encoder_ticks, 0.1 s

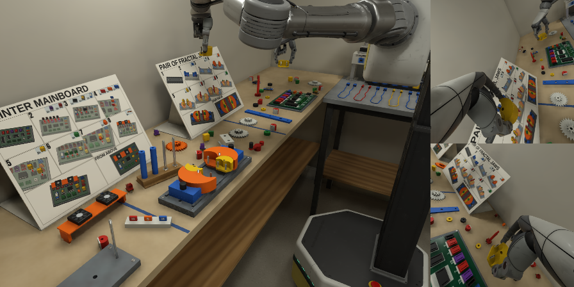R joints 33 77 -40 138 52 -62 46, 533 -274 181, 0 1 -100, 91 42 0, 33, tips 13 15 134, 16 80 135, 7 48 68, -11 47 60. L joints 64 74 -44 109 100 -67 -6, 640 271 324, 0 0 -100, -57 82 0, 33, tips 13 -15 134, 17 -80 135, 7 -49 68, -11 -47 60. Torso joints 733. Base. Camera 14 1272 533, 45 -77 -45, -86 -50 0
2419,2926,1589,3620,2639,1338,2571,33,13,15,134,16,80,135,7,48,68,-11,47,60,2781,2891,1543,3292,3181,1288,1985,33,13,-15,134,17,-80,135,7,-49,68,-11,-47,60,733,0,0,2048

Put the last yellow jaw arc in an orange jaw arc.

2422,2923,1588,3622,2637,1333,2573,18,12,27,132,17,70,134,7,48,68,-11,47,60,2779,2894,1545,3290,3183,1289,1981,18,13,-25,133,18,-69,134,7,-48,68,-11,-46,61,733,-4,20,2048
